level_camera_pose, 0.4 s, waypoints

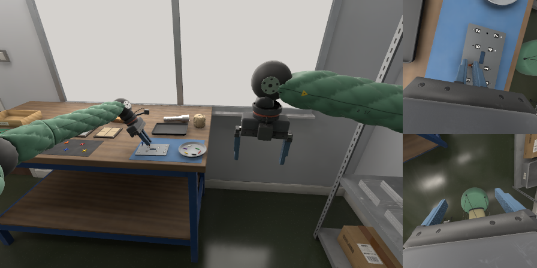R 158 321 462, 0 100 0, 98 0 -19, 110. L -268 521 883, 49 87 -2, -3 -1 -100, 13. Camera 552, 0 47 88, 100 0 0
R540580365500600500598500481110 L433630471549587498497499400013

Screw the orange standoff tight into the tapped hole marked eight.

R540580366 L433630470540587529559500419013
